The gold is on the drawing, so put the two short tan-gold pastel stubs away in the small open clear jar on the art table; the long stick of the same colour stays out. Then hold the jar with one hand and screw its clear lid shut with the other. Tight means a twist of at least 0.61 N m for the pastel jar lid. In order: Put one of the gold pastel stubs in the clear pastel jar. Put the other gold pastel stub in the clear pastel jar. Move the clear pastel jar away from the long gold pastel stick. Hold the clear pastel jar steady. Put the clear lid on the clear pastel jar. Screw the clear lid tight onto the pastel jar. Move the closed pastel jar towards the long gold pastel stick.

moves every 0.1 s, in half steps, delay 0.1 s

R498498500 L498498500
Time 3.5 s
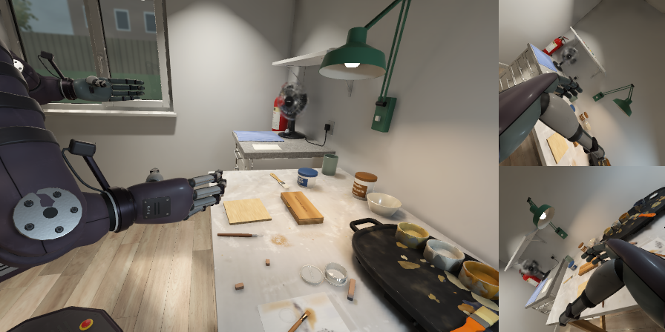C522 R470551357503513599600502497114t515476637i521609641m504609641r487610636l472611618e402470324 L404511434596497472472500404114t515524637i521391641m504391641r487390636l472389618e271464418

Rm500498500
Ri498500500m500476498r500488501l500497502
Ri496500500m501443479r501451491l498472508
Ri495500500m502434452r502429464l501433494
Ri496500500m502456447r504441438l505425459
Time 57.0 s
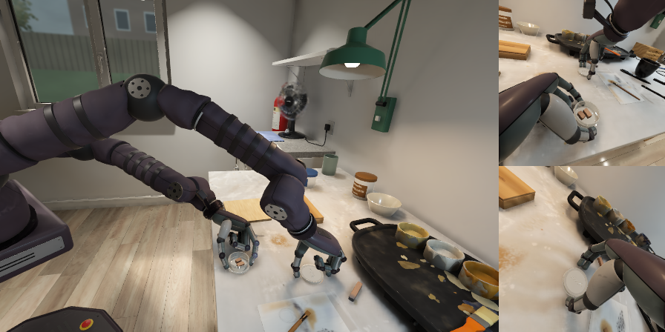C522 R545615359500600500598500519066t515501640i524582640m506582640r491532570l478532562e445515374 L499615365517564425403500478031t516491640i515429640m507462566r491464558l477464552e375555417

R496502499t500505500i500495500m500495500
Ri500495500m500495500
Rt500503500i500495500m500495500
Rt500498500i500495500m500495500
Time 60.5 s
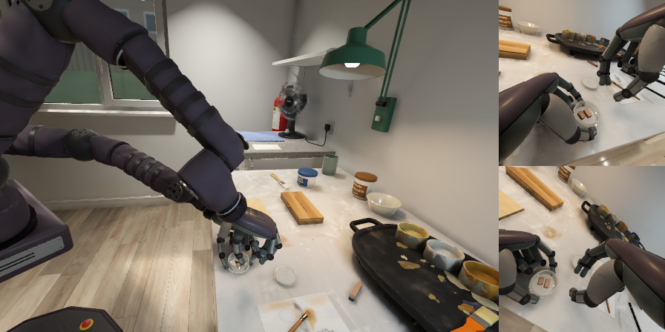C522 R507601353500600500597500526027t515518640i524560641m506561641r491532570l478532563e422480357 L499615365517564425403500478031t516491640i515429640m507462566r491464558l477464552e375556417

Rt500505500i500495500m500495500 L496498499
Rt500505500i500495500m500495500
Rt500505500i500495500m500495500
Rt500505500i500495500m500495500
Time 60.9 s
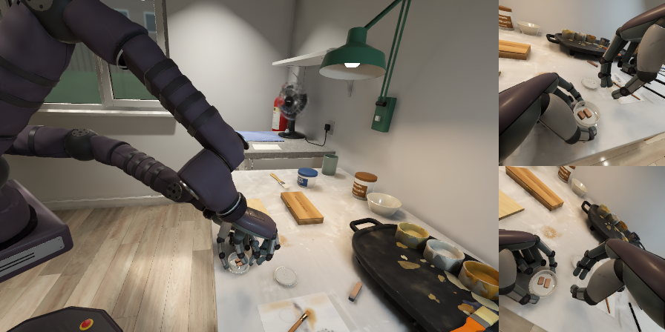C522 R507601353500600500597500526015t515524640i524554641m506555641r491532570l478532563e422480357 L499615365517564425403500478031t516491640i515429640m507462566r491464558l477464552e375556417

Rt500505500i500495500m500495500
Rt500505500i500495500m500495500
Rt500505500i500495500m500495500
R500498500t500492500i500513500m500513500
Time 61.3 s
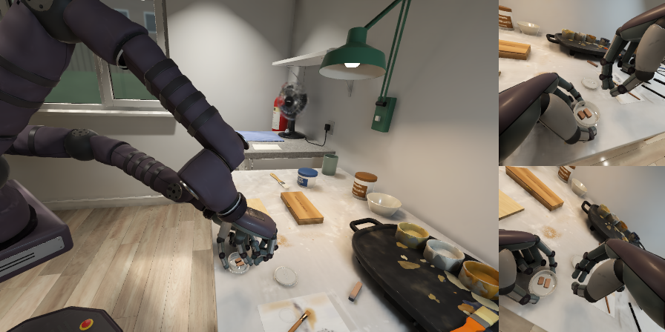C522 R507601353500600500597500526003t515530640i524548641m506548641r491532570l478532563e422480357 L499615365517564425403500478031t516491640i515429640m507462566r491464558l477464552e375556417

R502498500t500479500i501525500m500526500
R510498498t500470500i500532500m500531500
R515498495500502500500t500479500i499523500m500522500
R523500494500504500500
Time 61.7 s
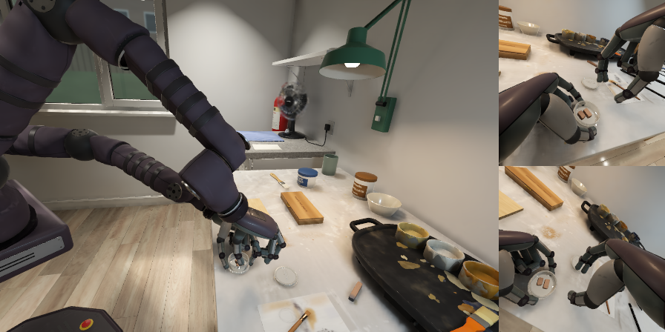C522 R508601353500600500597500526054t515507640i524576641m506576641r491532570l478532563e423480357 L499615365517564425403500478031t516491640i515429640m507462566r491464558l477464552e375556417

R529500493
R533500492500504498500
R533500492500504498500
R533500492500504498500
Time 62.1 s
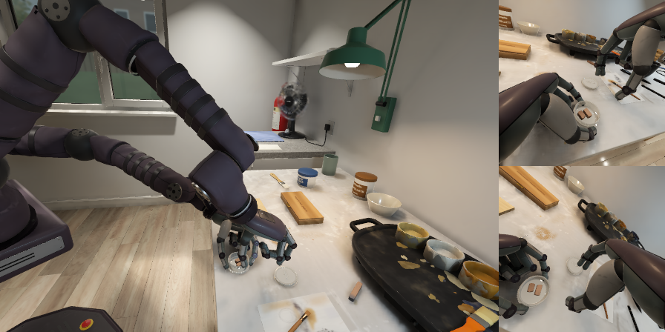C522 R513602352500600500597500524066t515501640i523583641m506583641r491532570l478532563e425483360 L499615365517564425403500478031t516491640i515429640m507462566r491464558l477464552e375556417

R533500494500504500500
R533500492500504500500
R533500492500504500500
R531500492500504500500
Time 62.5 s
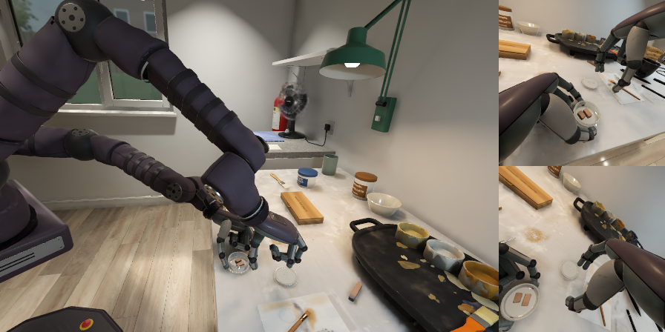C522 R518602351500600500598500522066t515501640i523583641m506583641r491532570l478532563e429486362 L499615365517564425403500478031t516491640i515429640m507462566r491464558l477464552e375556417

R533500492500504498500
R529500493500504498500
R523500494
R515498495
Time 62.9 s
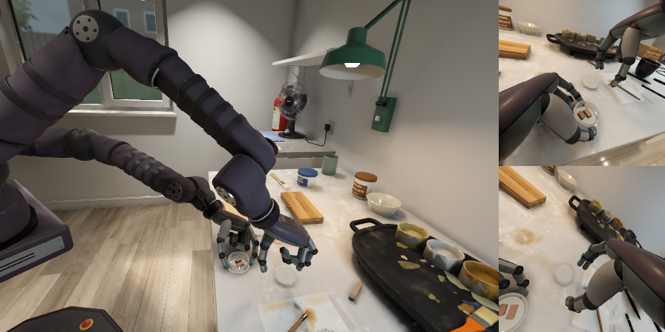C522 R524603350500600500598500519066t515501640i523583641m506583641r491532570l478532563e432490365 L499615365517564425403500478031t516491640i515429640m507462566r491464558l477464552e375556417

R508496497500502500500
hold
hold
hold
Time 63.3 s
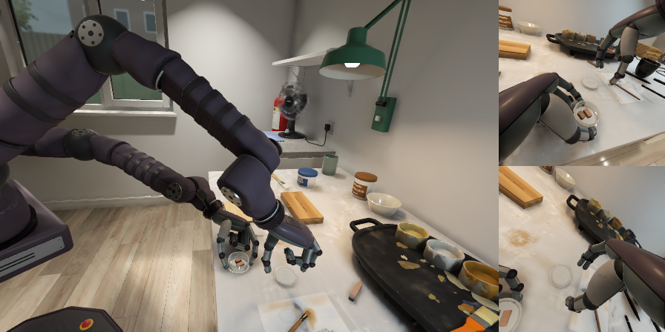C522 R525603350500600500598500519066t515501640i523583641m506583641r491532570l478532563e433492365 L499615365517564425403500478031t516491640i515429640m507462566r491464558l477464552e375556417

hold
R499502504
R502508510
R506518521
R511524528
R512530530
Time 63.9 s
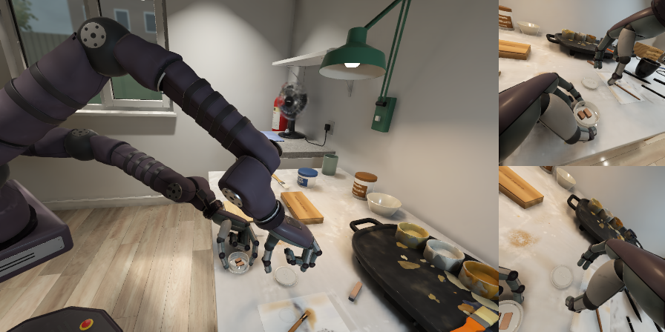C522 R526604351500600500598500518066t515501640i523583641m506583641r491532570l478532563e434493366 L499615365517564425403500478031t516491640i515429640m507462566r491464558l477464552e375556417

R512532530
R508532521
R505530513e516526509
R501526506e515522503
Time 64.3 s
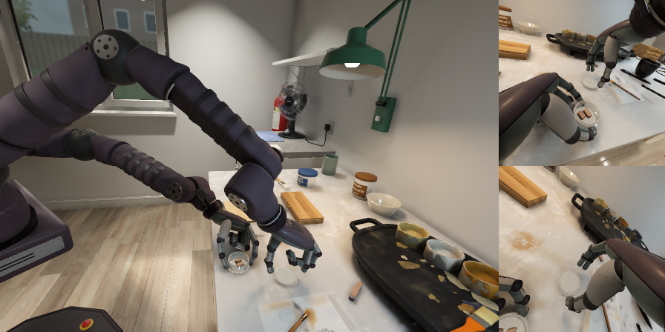C522 R528609356500600500598500518066t515501640i523583641m506583641r491532570l478532563e436497369 L499615365517564425403500478031t516491640i515429640m507462566r491464558l477464552e375556417

R498524502e513518502
R498518500
R498512500
R498506500
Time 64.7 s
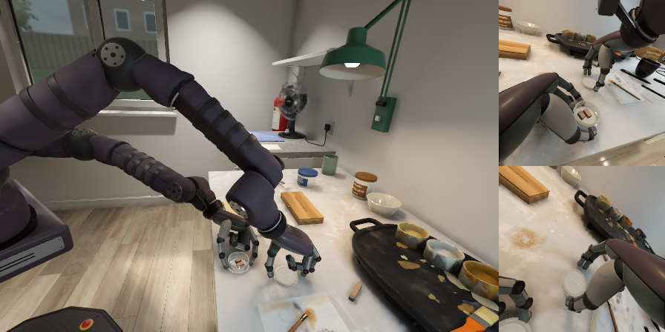C522 R529614356500600500598500518066t515501640i523583641m506583641r491532570l478532563e438499369 L499615365517564425403500478031t516491640i515429640m507462566r491464558l477464552e375555417

hold
hold
hold
hold
hold
